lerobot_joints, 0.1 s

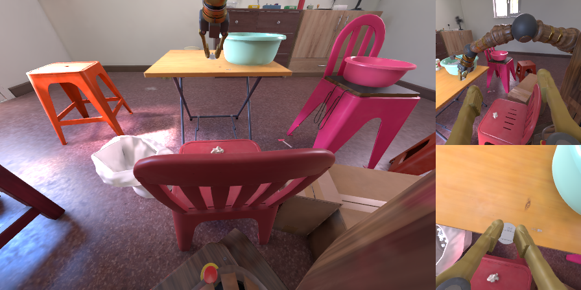R joints 108 -13 -51 67 71 -36 164, 668 -406 575, 47 -25 -85, -53 -84 -4, 17. L joints 134 21 20 92 57 -78 65, 460 53 784, -23 -97 -7, -95 20 24, 87. Torso joints 10. Camera 150 -50 663, 61 -46 -65, -59 -81 1
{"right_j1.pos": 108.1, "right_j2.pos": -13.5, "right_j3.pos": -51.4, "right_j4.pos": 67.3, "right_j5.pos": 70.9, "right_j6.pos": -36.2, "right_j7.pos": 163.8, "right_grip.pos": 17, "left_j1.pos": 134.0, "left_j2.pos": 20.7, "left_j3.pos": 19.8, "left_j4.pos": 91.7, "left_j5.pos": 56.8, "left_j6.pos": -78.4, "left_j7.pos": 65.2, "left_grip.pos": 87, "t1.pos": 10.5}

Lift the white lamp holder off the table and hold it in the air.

{"right_j1.pos": 119.7, "right_j2.pos": -15.0, "right_j3.pos": -43.8, "right_j4.pos": 81.0, "right_j5.pos": 76.8, "right_j6.pos": -40.1, "right_j7.pos": 153.0, "right_grip.pos": 0, "left_j1.pos": 128.8, "left_j2.pos": 15.4, "left_j3.pos": 23.4, "left_j4.pos": 88.4, "left_j5.pos": 59.6, "left_j6.pos": -75.2, "left_j7.pos": 64.4, "left_grip.pos": 79, "t1.pos": 10.2}
